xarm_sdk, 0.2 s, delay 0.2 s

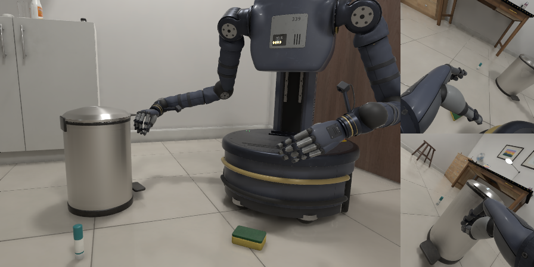R 201 -575 266, 57 7 -82, 81 8 57, 0, tips 15 41 124, 21 51 126, 4 49 125, -12 51 122, -28 53 110. L 378 82 324, -19 -84 -51, -98 22 1, 96, tips 15 12 123, 21 -106 124, 4 -106 125, -13 -107 122, -28 -104 102. Camera 1218 230 506, -87 -45 -19, -46 89 1
right.set_servo_cartesian([201.3, -574.6, 266.0, 145.0, -0.4, 96.1])
right.set_gripper_position(0)
right.move_thumb(14.8, 41.4, 124.3)
right.move_index(21.3, 51.3, 125.8)
right.move_middle(3.9, 49.5, 125.1)
right.move_ring(-12.3, 50.9, 121.8)
right.move_little(-27.9, 52.7, 109.7)
left.set_servo_cartesian([378.2, 81.6, 323.9, 178.6, -59.6, -101.2])
left.set_gripper_position(850)
left.move_thumb(15.0, 12.0, 123.1)
left.move_index(21.1, -105.7, 124.2)
left.move_middle(4.0, -106.2, 125.3)
left.move_ring(-12.6, -106.9, 121.5)
left.move_little(-28.1, -104.4, 102.2)

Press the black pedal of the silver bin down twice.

right.set_servo_cartesian([201.6, -574.6, 225.7, 145.0, -0.4, 96.2])
right.move_thumb(15.7, 45.0, 123.7)
right.move_index(20.9, 48.4, 124.8)
right.move_middle(4.1, 48.4, 125.0)
right.move_ring(-12.3, 50.8, 121.9)
right.move_little(-27.8, 52.7, 109.7)
left.set_servo_cartesian([378.2, 81.4, 283.6, 178.6, -59.6, -101.2])
